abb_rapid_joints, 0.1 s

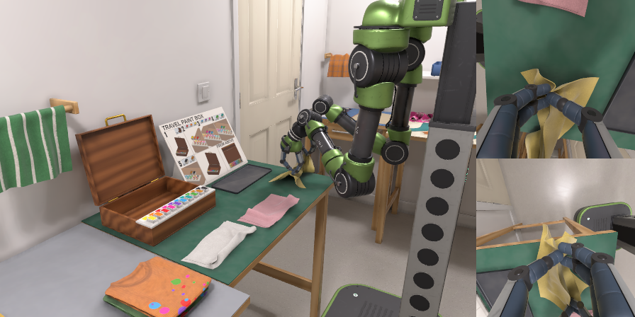R joints -9 -6 131 -8 -86 -170, 447 -178 92, 0 0 -100, -100 5 0, 0, tips 0 3 141, 12 12 145, -12 13 145. L joints -40 3 116 -28 -89 -140, 440 -8 61, 0 0 -100, 99 13 0, 0, tips 0 -5 140, 12 -16 145, -12 -14 145. Torso joints 585. Base. Camera -171 1306 640, 52 -78 -34, -84 -55 -2
T_ROB_R: MoveAbsJ [-9.1,-6.2,131.3,-7.7,-85.8,-170.4], vmax, fine, tool0;
T_ROB_R: g_MoveTo 0.0;
T_ROB_R: Set_thumb [0.0,2.7,141.4];
T_ROB_R: Set_index [11.5,12.1,144.6];
T_ROB_R: Set_middle [-11.5,12.8,145.1];
T_ROB_L: MoveAbsJ [-39.6,2.5,116.1,-28.1,-88.8,-140.0], vmax, fine, tool0;
T_ROB_L: g_MoveTo 0.0;
T_ROB_L: Set_thumb [0.0,-5.1,139.7];
T_ROB_L: Set_index [11.5,-15.8,144.7];
T_ROB_L: Set_middle [-11.5,-14.3,144.7];
Set_torso [585.4];
Set_base [0.0,0.0,0.0];

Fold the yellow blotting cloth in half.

T_ROB_R: MoveAbsJ [-9.3,-5.7,131.8,-7.7,-87.2,-170.4], vmax, fine, tool0;
T_ROB_R: Set_thumb [0.0,22.4,128.5];
T_ROB_R: Set_index [11.5,-5.6,137.0];
T_ROB_R: Set_middle [-11.5,-6.4,136.8];
T_ROB_L: MoveAbsJ [-38.6,3.0,117.8,-27.6,-90.3,-141.9], vmax, fine, tool0;
T_ROB_L: Set_thumb [0.0,-19.9,129.2];
T_ROB_L: Set_index [11.5,0.7,137.7];
T_ROB_L: Set_middle [-11.5,3.2,137.0];
Set_base [0.0,0.1,0.0];
